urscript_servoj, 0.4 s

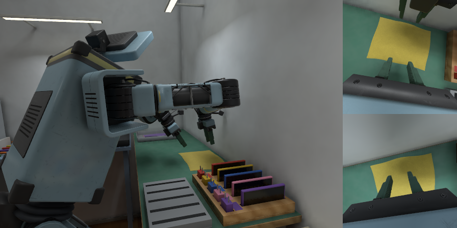R joints 119 35 -101 91 -100 80 -89, 585 -205 897, 18 -11 -98, -54 -84 -1, 41. L joints 97 4 -84 103 44 -84 63, 464 -121 898, 44 -29 -85, -55 -84 0, 41. Torso joints 411. Base. Camera -237 -746 1176, 70 70 -13, 70 -71 -3
servoj([2.0688, 0.6046, -1.7561, 1.5852, -1.7523, 1.3988, -1.5555]) # right
rq_move(160) # right
servoj([1.7000, 0.0714, -1.4684, 1.8010, 0.7668, -1.4595, 1.1033]) # left
rq_move(160) # left
set_torso([0.411])
set_base([0.000, 0.000, 0.0000])

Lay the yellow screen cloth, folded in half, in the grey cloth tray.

servoj([2.0147, 0.5942, -1.7723, 1.5260, -1.7872, 1.3448, -1.5864]) # right
servoj([1.6554, 0.0571, -1.5006, 1.7233, 0.7194, -1.3929, 1.0763]) # left
set_base([0.000, 0.000, -0.0001])
